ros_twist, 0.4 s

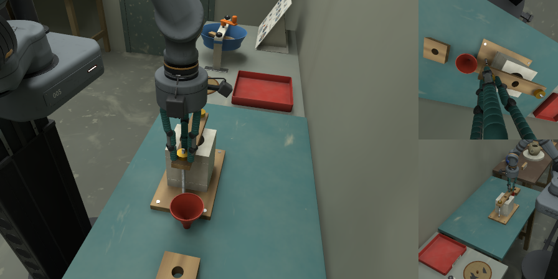R 436 3 181, 0 0 -100, -94 33 0, 29. Base. Camera 612 -463 628, -19 75 -63, 96 28 5

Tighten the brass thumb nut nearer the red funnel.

twist: {linear: {x: 0.000, y: 0.000, z: 0.000}, angular: {x: 0.01, y: 0.02, z: -0.40}}
gripper: {position: 0.020}
cmd_vel: {linear: {x: 0.000, y: 0.000}, angular: {z: 0.000}}
